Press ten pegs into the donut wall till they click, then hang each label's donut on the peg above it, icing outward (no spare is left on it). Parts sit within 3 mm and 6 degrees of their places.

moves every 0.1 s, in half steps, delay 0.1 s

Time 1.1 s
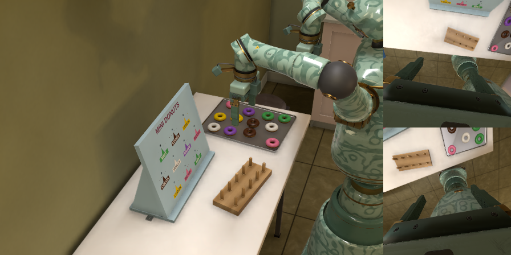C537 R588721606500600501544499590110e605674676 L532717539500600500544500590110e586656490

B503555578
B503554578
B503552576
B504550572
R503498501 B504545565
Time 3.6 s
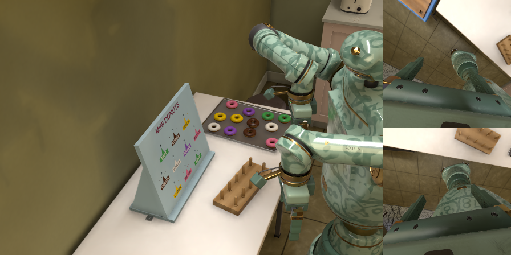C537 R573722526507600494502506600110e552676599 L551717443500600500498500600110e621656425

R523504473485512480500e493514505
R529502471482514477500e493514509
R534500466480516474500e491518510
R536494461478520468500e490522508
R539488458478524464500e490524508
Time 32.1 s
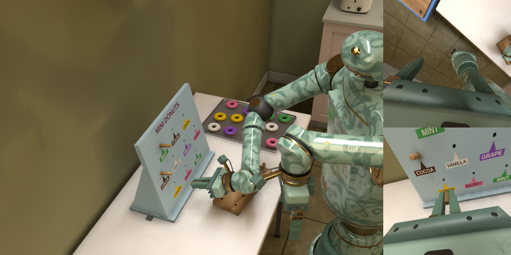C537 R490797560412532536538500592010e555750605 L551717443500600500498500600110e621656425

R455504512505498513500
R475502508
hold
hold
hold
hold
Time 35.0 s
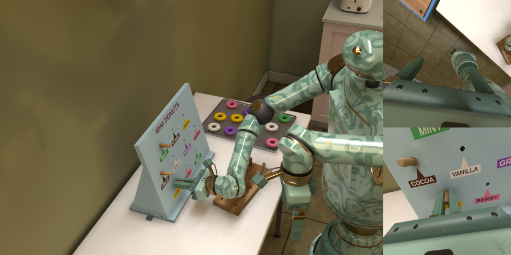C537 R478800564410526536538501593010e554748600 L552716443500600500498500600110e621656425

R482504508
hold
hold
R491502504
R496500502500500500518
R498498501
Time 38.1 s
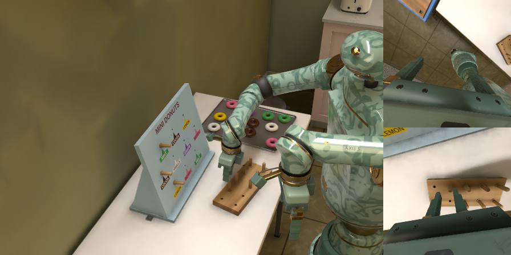C537 R526800571497600501538500593028e560744635 L551717443500600500498500600110e621656425

R510514502
hold
hold
hold
R498512501
R499526503
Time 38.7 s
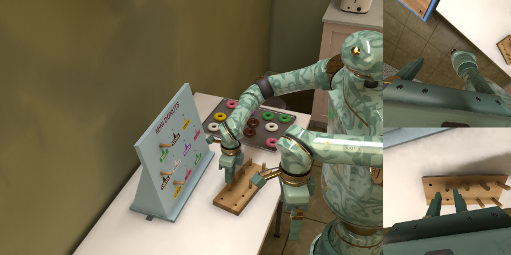C537 R527802571500600500538500593028e561745635 L551717443500600500498500600110e621656425

R501542502
R500552500
R500548500
R501534502
R501516502
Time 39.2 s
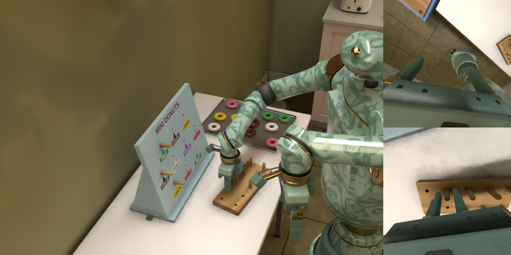C537 R526814571500600500538500593028e563751633 L551717443500600500498500600110e621656425

hold
hold
R500498500500500500472
hold
hold
hold
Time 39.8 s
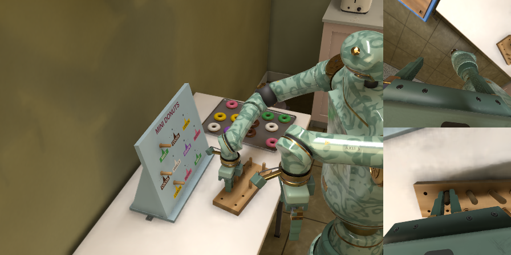C537 R527815571500600500538500593011e564752633 L551717443500600500498500600110e621656425

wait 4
R500498500
hold
hold
hold
R502480499
R499460498501500502500
R487442501505500513500
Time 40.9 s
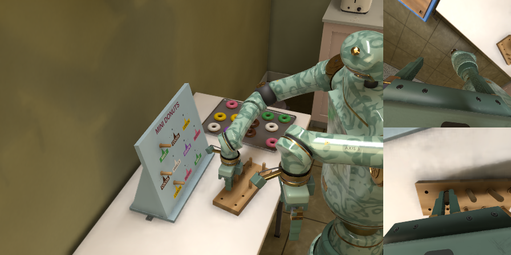C537 R526811571499600500538500593010e563750634 L551717443500600500498500600110e621656425

R475434502510500524500
R470442500513500531500
R466454501515500535500
R466462501515500535500
R466466501515500535500
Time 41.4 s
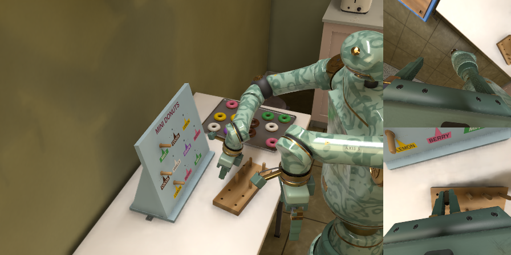C537 R518797571471595511538501593010e559743634 L551717443500600500498500600110e621656425

R466470501515500535500
R463470500515500535500
R465472499515500537500
R466472501515500537500
R466472501515500535500
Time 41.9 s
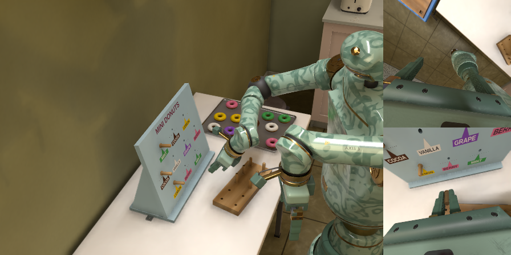C537 R508789572442578523538501593010e556742630 L551717443500600500498500600110e621656425

R466472501515500535500
R464472502515500535500
R462474503515500535500
R460474504515500535500
R457474505515500537500
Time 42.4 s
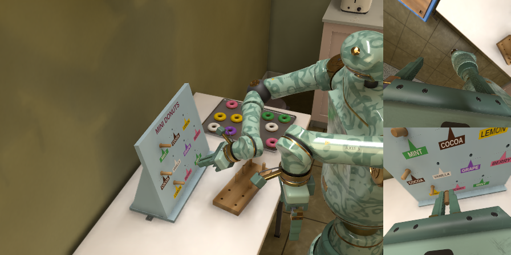C537 R498782572421552532538501593010e555743625 L551717443500600500498500600110e621656425

R449474508515500535500e489486483
R443478513514500533500e487480484
R446488516510500524500e488482488
R458498513505500513500
R478502509
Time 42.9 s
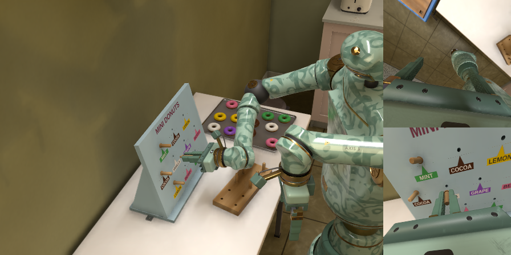C537 R484778575411526537538500592010e552740621 L551717443500600500498500600110e621656425

hold
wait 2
R500500500
hold
R496500502
R487502505
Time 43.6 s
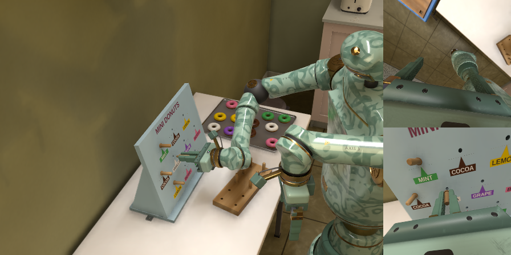C537 R483778575411526536538500593010e552740621 L551717443500600500498500600110e621656425

R482504508
R482504508
R484504509
R488502507
R486504508498500501500
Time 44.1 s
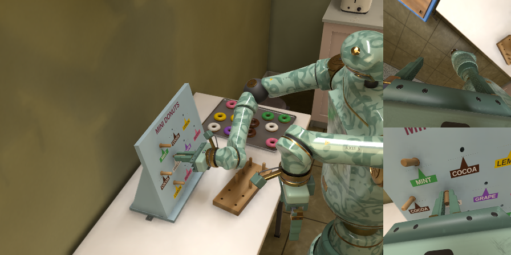C537 R479779577411526536538500593010e552738621 L552717443500600500498500600110e621656425

R483504507
R482504508
R476506510
R478506509
R482504508
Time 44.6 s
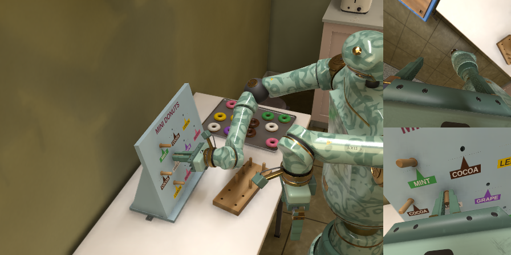C537 R477780578411526536538501593011e552738620 L552716443500600500498500600110e621656425

Re495488498
hold
hold
hold
R489502505
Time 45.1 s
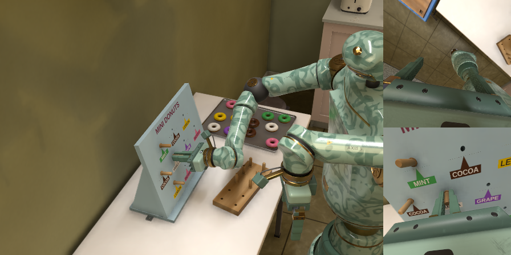C537 R477780578411526536538501593010e551737620 L552716443500600500498500600110e621656425

R496500502500500500517
R498500501
hold
hold
R504498498
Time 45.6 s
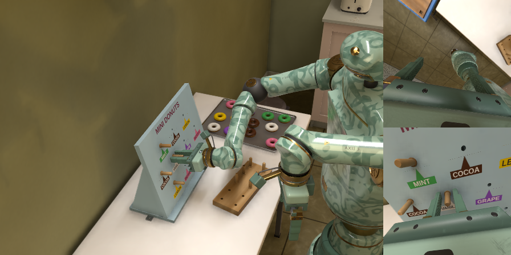C537 R476780578411526536538501593027e551738620 L551717443500600500498500600110e621656425

R517494493499500498500
R538492486498500494500
R564490478495500487500e509512516
R584492474492500480500e511518517
R586502482489500474500e517520519
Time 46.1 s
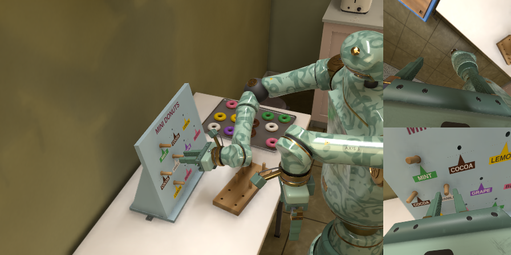C537 R489778574413536535538501593027e553740623 L551717443500600500498500600110e621656425

R578512489489500468500e517520521
R570518497487500464500e516518522
R566522498485500463500e515516520
R561522501485502465500e513510521
R561524501485500465500
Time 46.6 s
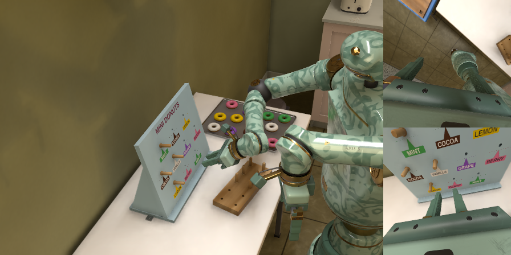C537 R508782572429565528537501593027e557745629 L551717443500600500498500600110e621656425

R560524503485500463500
R560524503485500463500
R557522502485502465500
R557522502486502462500
R558524504486500462500
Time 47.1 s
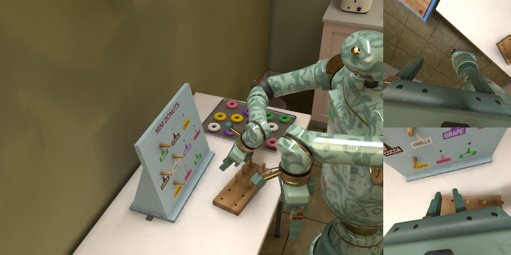C537 R524789573455588518538500593027e560745635 L551717443500600500498500600110e621656425

R560524503485500463500
R560524503485500465500
R557524502485500465500
R557530502485500465500
R553534502486500467500
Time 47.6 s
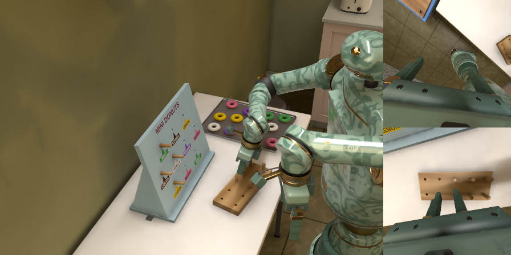C537 R540796574486599505537501593027e565747641 L551717443500600500498500600110e621656425

R540534503489500474500
R525530503494500485500
R513518501497500493500
hold
hold
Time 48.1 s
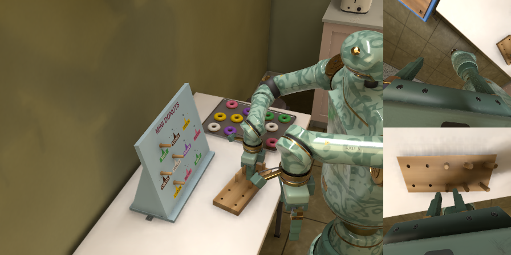C537 R546802574500600499537501593027e569750643 L551717443500600500498500600110e621656425

R500512500
R500526500
R500542500
R500552500
R502546499
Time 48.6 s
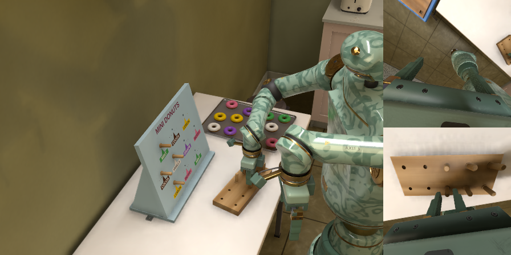C537 R546811574500600499537500593027e572754642 L551717443500600500498500600110e621656425

R500530500501500502500
R500516500
hold
hold
R500498500500500500472
hold
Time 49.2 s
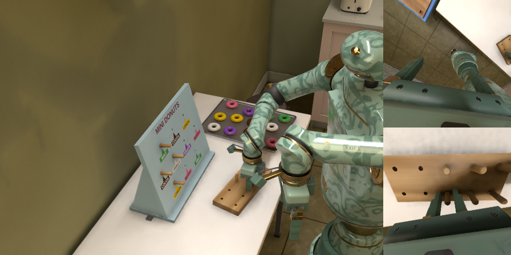C537 R546815574500600500537500593027e573757641 L551717443500600500498500600110e621656425

hold
hold
hold
hold
R502482499
R498462501501500502500
